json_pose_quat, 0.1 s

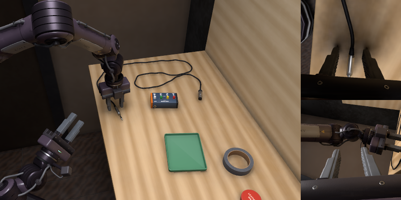R 354 249 150, 19 92 34, 26 28 -92, 36. L 371 481 16, -2 1 -100, 69 72 0, 40. Camera 781 -272 849, -24 69 -68, 93 36 4
{"right": {"position": [0.354, 0.249, 0.150], "rotation": [0.801, -0.576, 0.000, -0.162], "gripper": 0.036}, "left": {"position": [0.371, 0.481, 0.016], "rotation": [0.010, -0.373, -0.928, -0.002], "gripper": 0.040}}

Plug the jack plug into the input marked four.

{"left": {"rotation": [0.009, -0.373, -0.928, -0.003], "gripper": 0.000}}
